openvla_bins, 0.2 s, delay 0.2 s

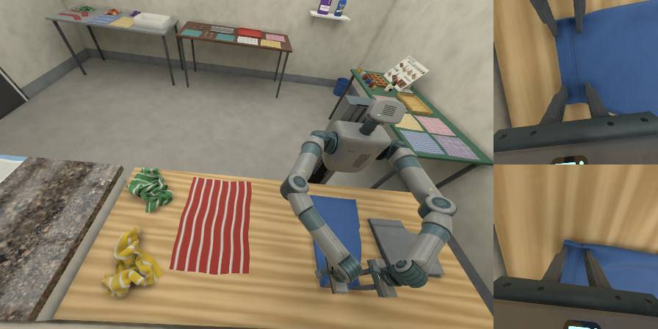R 361 525 832, 4 64 77, 5 -77 63, 40. L 495 539 838, -35 59 73, 6 -77 64, 39. Base. Camera 1752, 11 -63 -77

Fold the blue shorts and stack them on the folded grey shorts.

128 127 129 127 128 128 58 128 128 129 128 128 128 58 128 128 128
